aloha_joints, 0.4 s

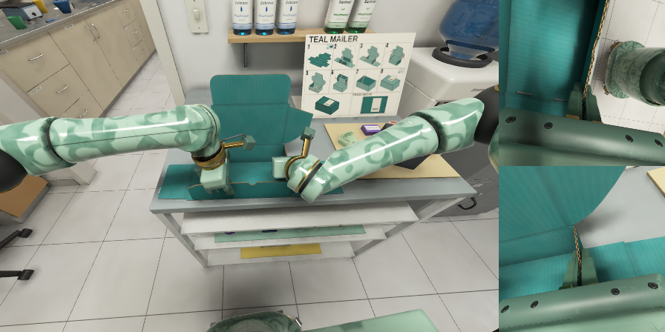R joints 107 38 -122 128 50 -97 144, 539 -170 48, 79 -7 -61, -9 -100 0, 3. L joints 98 22 -93 105 114 -89 13, 455 5 52, -3 -22 -98, -99 10 1, 3. Torso joints 226. Base. Head -8 50. Camera 191 -11 455, 64 -9 -76, -14 -99 0
[1.705, 0.387, -1.616, 1.833, 1.981, -1.550, 0.226, 0.02, 1.866, 0.666, -2.130, 2.239, 0.875, -1.692, 2.516, 0.02, 0.226, 0.000, 0.000, 0.000, -0.139, 0.871]

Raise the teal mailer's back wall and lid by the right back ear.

[1.705, 0.386, -1.615, 1.827, 1.983, -1.551, 0.222, 0.18, 1.847, 0.657, -2.140, 2.211, 0.848, -1.671, 2.507, 0.04, 0.225, 0.000, 0.000, 0.000, -0.138, 0.871]
